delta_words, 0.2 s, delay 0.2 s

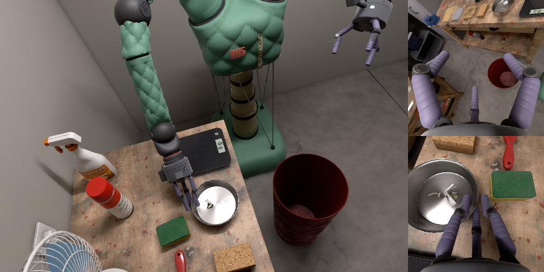R -183 809 316, 26 64 -72, -65 -44 -62, 25. L 325 549 601, -44 51 -74, -82 10 56, 102. Camera 1728, -14 81 57, 98 17 0

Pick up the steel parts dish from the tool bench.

R right 2 down 10 near 3 tipaway 0 L right 0 tipaway 0
